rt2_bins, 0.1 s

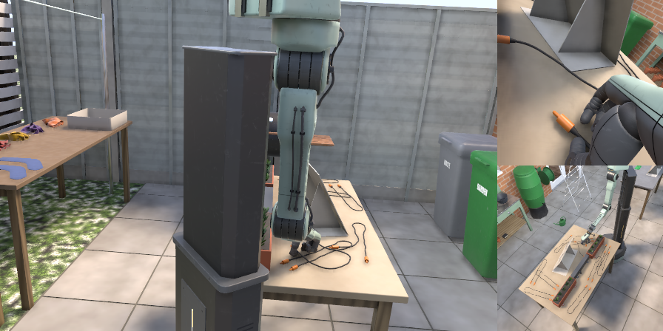R 455 369 -1, -5 22 -97, 98 20 0, 13, tips 22 33 129, 23 79 130, 8 53 89, -13 48 79. Base. Camera -527 -732 803, 52 80 -30, 84 -53 5

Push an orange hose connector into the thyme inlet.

0 128 128 130 128 128 128 225 128 128 128 128 128 128 128 128 128 128 128 128 128 128 128
